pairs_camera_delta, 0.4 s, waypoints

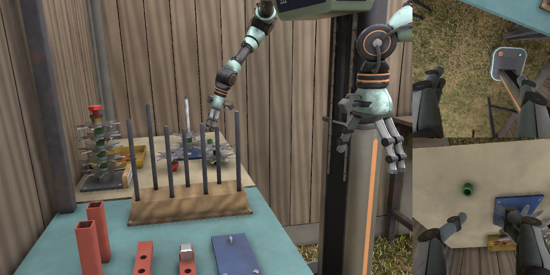R 10 -54 1482, -34 92 20, 10 24 -96, 48, tips 0 -35 145, 12 30 147, -12 30 146. L 349 38 700, 5 96 26, -36 -22 91, 126, tips 0 75 145, 12 -74 147, -12 -74 147. Base. Camera 422, -5 -97 -25

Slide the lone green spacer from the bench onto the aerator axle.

R: position x=+9 y=+22 z=+37 rotation rx=+0.6 ry=+0.0 rz=-0.2 grip=-11 thumb thumb_x=+0 thumb_y=+4 thumb_z=+0 index index_x=+0 index_y=-1 index_z=+0 middle middle_x=+0 middle_y=+0 middle_z=+0 | L: position x=+0 y=+0 z=+0 rotation rx=+0.0 ry=+0.0 rz=+0.0 | base forward=+0 left=+0 turn_left=+0.0
